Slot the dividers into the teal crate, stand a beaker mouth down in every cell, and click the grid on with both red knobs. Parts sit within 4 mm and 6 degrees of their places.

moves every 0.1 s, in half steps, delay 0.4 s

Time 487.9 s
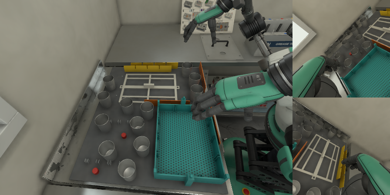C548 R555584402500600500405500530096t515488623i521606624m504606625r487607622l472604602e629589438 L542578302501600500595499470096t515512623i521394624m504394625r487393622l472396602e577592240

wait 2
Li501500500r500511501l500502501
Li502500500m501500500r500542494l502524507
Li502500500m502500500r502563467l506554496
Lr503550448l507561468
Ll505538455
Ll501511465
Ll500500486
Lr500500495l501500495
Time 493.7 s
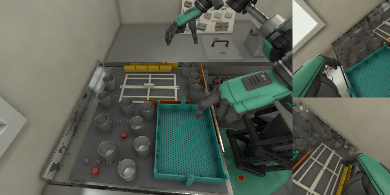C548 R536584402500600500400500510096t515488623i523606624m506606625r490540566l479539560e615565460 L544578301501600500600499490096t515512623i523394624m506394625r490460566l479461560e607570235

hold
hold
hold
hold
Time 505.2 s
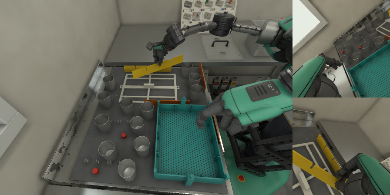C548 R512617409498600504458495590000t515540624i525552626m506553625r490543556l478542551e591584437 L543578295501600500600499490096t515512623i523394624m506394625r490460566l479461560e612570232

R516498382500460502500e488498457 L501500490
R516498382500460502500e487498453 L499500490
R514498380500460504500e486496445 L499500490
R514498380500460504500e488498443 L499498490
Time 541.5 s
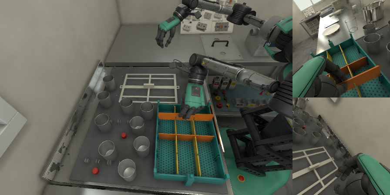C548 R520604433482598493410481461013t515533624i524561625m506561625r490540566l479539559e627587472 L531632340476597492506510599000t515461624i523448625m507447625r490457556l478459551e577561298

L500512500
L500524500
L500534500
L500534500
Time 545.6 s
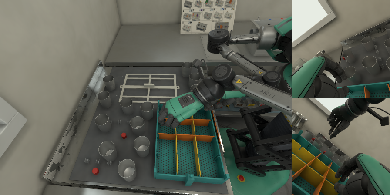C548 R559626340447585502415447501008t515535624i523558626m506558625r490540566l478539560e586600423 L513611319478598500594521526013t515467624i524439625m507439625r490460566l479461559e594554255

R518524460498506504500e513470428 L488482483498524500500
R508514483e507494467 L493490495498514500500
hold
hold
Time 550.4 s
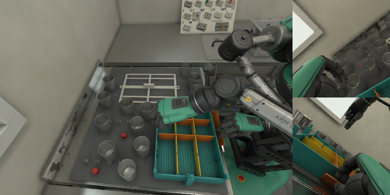C548 R570643320441581506420441509008t515535624i523558625m506558625r490540566l478539560e586584386 L509604313480598502598520491013t515467624i524439625m507439625r490460566l479461559e597566244

Le486550505
Le487552507
Le485554512
L500500502e484558516
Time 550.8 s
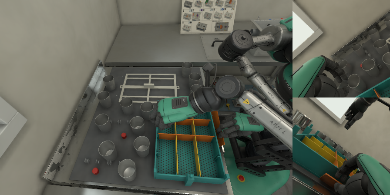C548 R570643320441581506420441509008t515535624i523558625m506558625r490540566l478539560e586584385 L509604313480598502598520491013t515467624i524439625m507439625r490460566l479461559e594577244

Le486556518
L500498500e486556522
Le488552521
hold
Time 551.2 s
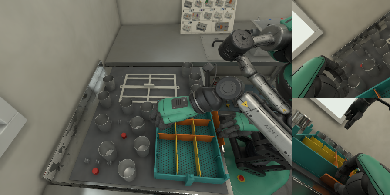C548 R570643320441581506420441509008t515535624i523558625m506558625r490540566l478539560e586584385 L509604313480598502598520491013t515467624i524439625m507439625r490460566l479461559e591587245

hold
L500498500
hold
hold
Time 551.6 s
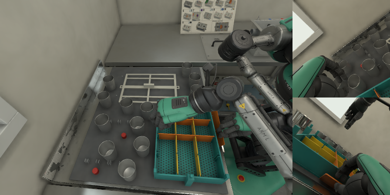C548 R570643320441581506420441509008t515535624i523558625m506558625r490540566l478539560e585584385 L509604314481598502598520491013t515467624i524439625m507439625r490460566l479461559e588598249

Le497514508
L500498500e494534519
Le491548529
Le490554537
Le490554541
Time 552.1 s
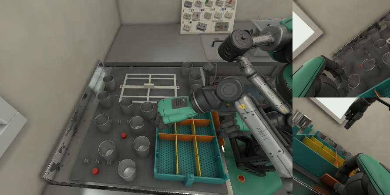C548 R570643320441580506420441509008t515535624i523558625m506558625r490540566l478539560e585584385 L509604313480598502598520491013t515467624i524439625m507439625r490460566l479461559e588599249

Le491554545
Le492542539
hold
L500498500
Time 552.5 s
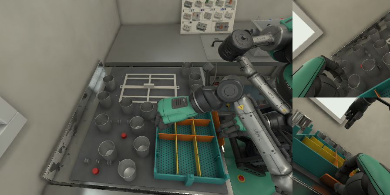C548 R570643320441581506420441509008t515535624i523558625m506558625r490540566l478539560e586583385 L509604313481598502598520491013t515467624i524439625m507439625r490460566l479461559e587607255

hold
hold
hold
Le503490490
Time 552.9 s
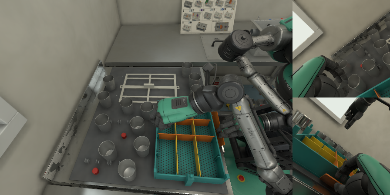C548 R570643320441581506420441509008t515535624i523558625m506558625r490540566l478539560e585584385 L509604314481598502598519491013t515467624i524439625m507439625r490460566l479461559e585616262

Le505470471
Le508454457
L502500500e509448455
Le512446459
Le512446465
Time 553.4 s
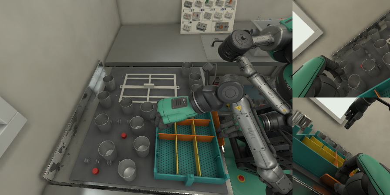C548 R570643320441581506420441509008t515535624i523558625m506558625r490540566l478539560e586584385 L509604314481598502598519491013t515467624i524439625m507439625r490460566l479461559e585615261

Le509458475
hold
R500500500
hold
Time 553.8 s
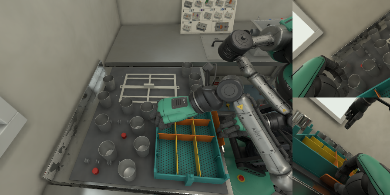C548 R570643320441581506420441509008t515535624i523558625m506558625r490540566l478539560e585584385 L509604314480598501598520491013t515467624i524439625m507439625r490460566l479461559e587605253

hold
hold
hold
Le495524513
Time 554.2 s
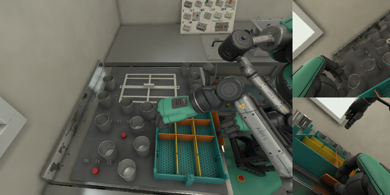C548 R570643320441581506420441509008t515535624i523558625m506558625r490540566l478539560e585584385 L509604313480598502598520491013t515467624i524439625m507439625r490460566l479461559e588600250

Le491546527
Le490556537
Le490554539
Le491554545
Le492548543
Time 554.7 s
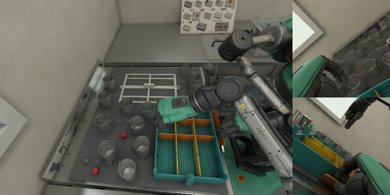C548 R570643320441580506420441509008t515535624i523558625m506558625r490540566l478539560e585584385 L509603313480598502598520491013t515467624i524439625m507439625r490460566l479461559e588601250

L500498500
hold
hold
R500500500t500504500i500497500m500496500
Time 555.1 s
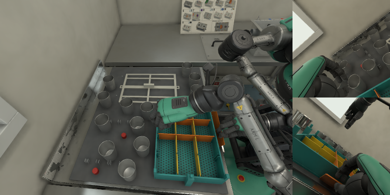C548 R570643320441581506420441509008t515535624i523558625m506558625r490540566l478539560e586584385 L509604314481598502598519491013t515467624i524439625m507439625r490460566l479461559e586612258

R498502500t500505500i500496500m500495500
R498504500t500505500m500495500
R498504502t500505500i500496500m500495500
R500504502t500499500i500496500m500500499
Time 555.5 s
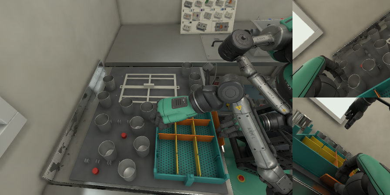C548 R570643320441581506420441509008t515535624i523558625m506558625r490540566l478539560e586583385 L509604314481598502598519491013t515467624i524439625m507439625r490460566l479461559e585615261

R498506502t500502499i500499500m500499499e498512504
Rt500510497i499498499m500496498r500500499l501500499
R496506500t501517495i499496498m500493498r500500497l501500497
R498504500t502519493i498493497m499491496 L500500500
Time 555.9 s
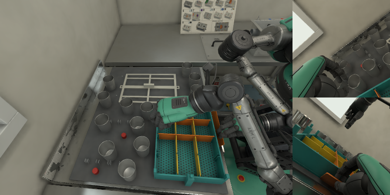C548 R570643320441580505420441509000t515539625i524555625m506554626r490540566l478539560e586584385 L509604314481598502598519491013t515467624i524439625m507439625r490460566l479461559e585615261

R498506500r500500497l501500497
R498500500500500496500r500500497l501500497e495510513 L500500496
R496490500499500488500r500500497e493514525 L497500494500502500500
R496476500498500480500r500500497l500500498e490518539 L497500490500506500500
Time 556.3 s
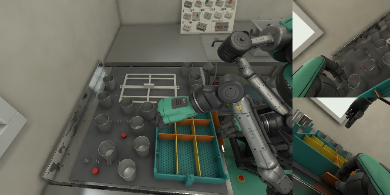C548 R570644320441580506420441509000t515540625i524554625m507554625r490540565l479539559e585585386 L509604314481598502598519491013t515467624i524439625m507439625r490460566l479461559e585615261

R498464500497500474500r500500497l500500498e491520545 L499498488500510500500
R500456500497500470500e493522547 L501498486500510500500
R498452500497500466500i499492497r500501497l500501498e494514541 L501500486500512500500
R494448501497500466500e496498535 L498500484500512500500
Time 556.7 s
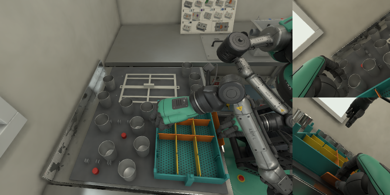C548 R570644320444582505418443509000t515541624i523554625m506553625r490540561l479539555e585587388 L509604313481598502598520490013t515467624i524439625m507439625r490460566l479461559e585615261

R490446501497500468500e497476528 L498502484500512500500
R490438501497498474500e500448522 L498498484500510500500
R494434501498496480500r499501499l500501499e504430518 L500498482500510500500
R493438495501488488500e508426515 L500500482500512500500
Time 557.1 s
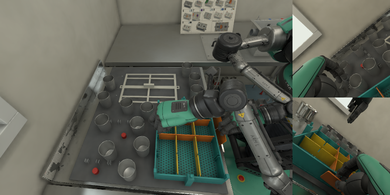C548 R570637320459591504410458510000t515541624i523554625m506553625r490540559l479539553e583591396 L508603311481598503597520485013t515467624i524439625m507439625r490460566l479461559e587615259

R489448489501478492500e508438521 L498500482500512500500
R482468482501462494500t501516493r500502499e505466534 L498500484500512500500
R478490480504450496500e502494538 L499500486500510500500
R473500477504442496500e500508540 L498498484500510500500
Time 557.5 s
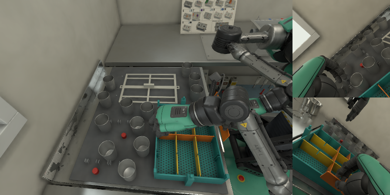C548 R569625321480598502403480509000t515541624i524554625m506553626r490541557l479541552e583582401 L508604307481598505595519476013t515467624i524439625m507439625r490460566l479461559e588616256

R473506475504438496500e500516538 L498500484500512500500
R473506473503438494500 L500502484500512500500
R471506473503438494500 L498498484500512500500
R473508473503438494500 L498500482500512500500
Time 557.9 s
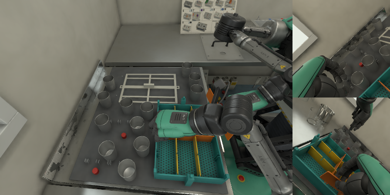C548 R566618317484599500402485486000t515541624i524554625m506553625r490543556l478541551e584574407 L508604304482598506593520468013t515467624i524439625m507439625r490460566l479461559e590616254

R471506475504438496500 L498500482500512500500
R471506473504438496500 L500500484500510500500
R471506473503438494500 L500498484500510500500
R473506471503438494500 L498498484500512500500
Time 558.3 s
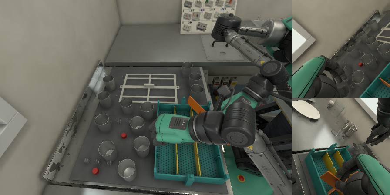C548 R561619312490599498416490446000t515541624i524554625m506553625r490543556l478541551e584578413 L508604301482598508590519461013t515467624i524439625m507439625r490460566l479461559e591616252

R473508473504440496500 L498500484500512500500
R475510474502444496500 L498500484500510500500
R480512478502450496500e499512454 L499500486500510500500
R486514485502464498500e501498466 L499498488500508500500
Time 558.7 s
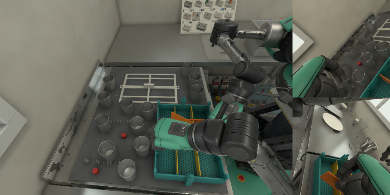C548 R555620306495600497446495416000t515541624i524554625m506553625r490543556l478541551e583583412 L507604297483598509587520454013t515467624i524439625m507439625r490460566l479461559e592615251

R491512491502480500500e500492478 L501498492500506500500
R498510498500492500500t501516494i498492496e499498490
R498502500
hold
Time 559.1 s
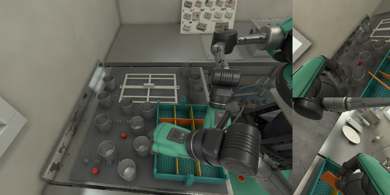C548 R550622301501600498481499402000t515541624i524554625m506553625r490543556l478541551e583588404 L507604294484598510583519447013t515467624i524439625m507439625r490460566l479461559e593615250

hold
R502500500
hold
L500498500
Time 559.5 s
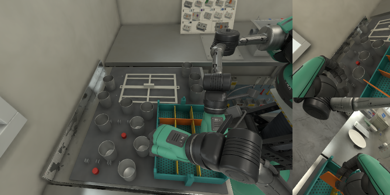C548 R549624300501600499491499400000t515540624i524553625m506553625r490543556l478541551e583587401 L507604293484598511581520445013t515467624i524439625m507439625r490460566l479461559e593614250

L500496500
hold
hold
hold
R500506502496498504500
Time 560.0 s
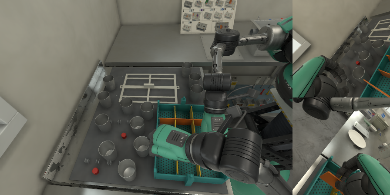C548 R549624300501600499491499400000t515540624i524553625m506553625r490543556l478541551e583587401 L507604293484598511581519445013t515467624i524439625m507439625r490460566l479461559e593615250

R500514502493496509500
R500518502493498509500
R500516502
R496512502
R496506500
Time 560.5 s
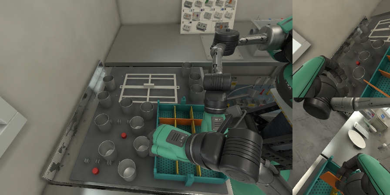C548 R549625300499600497492497400000t515540624i524553625m506553625r490543556l478541551e583588401 L507604293484598511581519445013t515467624i524439625m507439625r490460566l479461559e593614250

R498506498500500504500
R502510500501500506500
R502516502501500508500
R502516502501500506500
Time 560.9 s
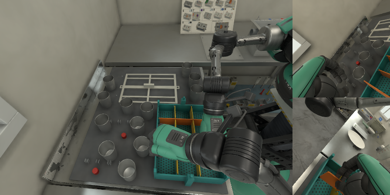C548 R549628300497600495492495400000t515540624i524553624m506553625r490543556l478541551e583590404 L507604293484598511581519445013t515467624i524439625m507439625r490460566l479461559e593614250

R502516500
R500512500
R500508500
hold
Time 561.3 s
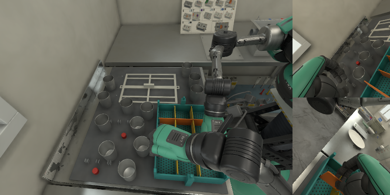C548 R549630300493600495493495400000t515540624i524554625m506553625r490543556l478541551e583591405 L507604293484598511581519445013t515467624i524439625m507439625r490460566l479461559e593614250

hold
hold
R498510500
R498524500500500498500
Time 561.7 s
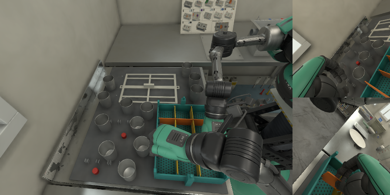C548 R549632300492600495493495400000t515540624i524554625m506553625r490543556l478541551e583592405 L507604293484598511581519445013t515467624i524439625m507439625r490460566l479461559e593614250

R496534502500500496500
R496536502
R496534502500500498500
R496536502t502517493i498493498
R496534502
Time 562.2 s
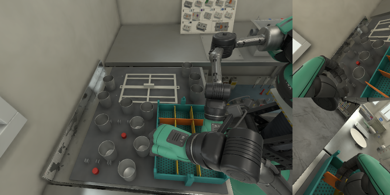C548 R550635300493600495493495400000t515540624i524554625m506553625r490543556l478541551e583593405 L507603293484598511581520445013t515467624i524439625m507439625r490460566l479461559e593614250

R496526502
hold
hold
hold
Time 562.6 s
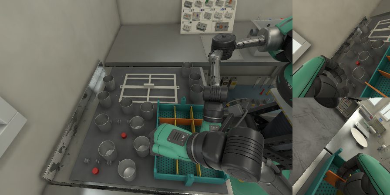C548 R549638300493600494493493400000t515541624i524554625m506553625r490543556l478541551e583596405 L507603293484598511581520445013t515467624i524439625m507439625r490460566l479461559e593614250

R496506502502500496500e498496500
R498492502499500492500
R496484502497500490500
R498480504495500490500
R498482504497500490500
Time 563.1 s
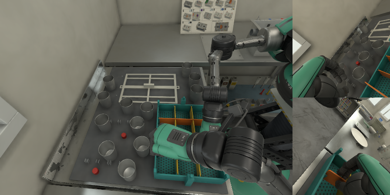C548 R549638300493600494493493400000t515541624i523554625m506553625r490543556l478541551e583596405 L507603294484598511581520445013t515467624i524439625m507439625r490460566l479461559e593614250

R498494502499500490500
R498500500499500492500
R498500500499500494500
R500500500500500496500
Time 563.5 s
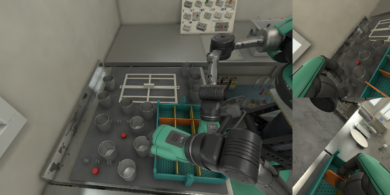C548 R549636300499600492493492401000t516541624i524554625m506554626r490543556l478541551e583596405 L507604293484598511581519445013t515467624i524439625m507439625r490460566l479461559e592615250

hold
hold
R500504500502500502500
R500508498502500504500
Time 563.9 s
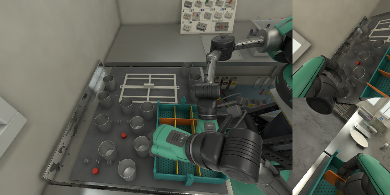C548 R549635301505600492492492401000t516541624i524554625m506554626r490543556l478541551e583596404 L507604293484598511581519445013t515467624i524439625m507439625r490460566l479461559e592615250

R502514498502500504500
R502520500502500504500
R500526500
R500526500500500502500
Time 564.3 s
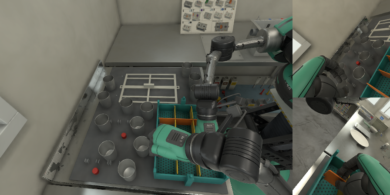C548 R549636301505600492492493401000t516541624i524554625m506554626r490543556l478541551e583597404 L507604293484598511581519445013t515467624i524439625m507439625r490460566l479461559e593615250

R500522500
R500516502500500502500
hold
R500502500
